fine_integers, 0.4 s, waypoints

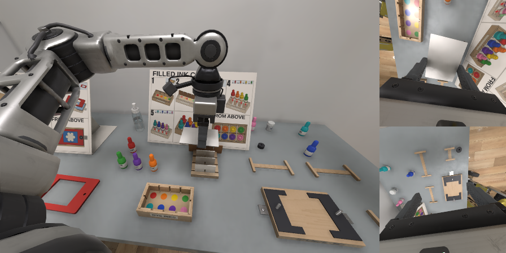R 493 -240 266, 0 0 -100, -89 -46 0, 110. L 399 154 159, 0 1 -100, 94 35 0, 73. Base. Head 29 35. Camera 117 42 397, 72 39 -58, 48 -88 0
49318,-24005,26564,26861,-16293,28,11000,39922,15392,15884,-17870,-25772,-63,7261,0,0,0,5003,6177

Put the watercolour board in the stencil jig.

49322,-24016,26560,26864,-16297,16,11000,40045,623,13774,-17524,-26038,-43,6259,-1,0,-3,4995,6181
